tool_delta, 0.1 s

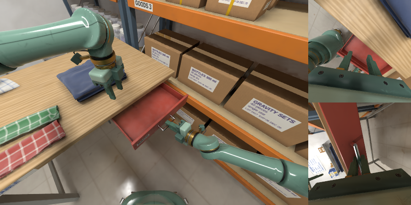R 73 526 271, -66 37 66, 26 93 -26, 10. L -145 321 304, 0 100 -1, 31 1 95, 44. Base. Head 0 52. Camera 1248, 0 79 61, 100 0 0

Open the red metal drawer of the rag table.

R503507483500500500497 L500500500500500500500 B500500500 E499500
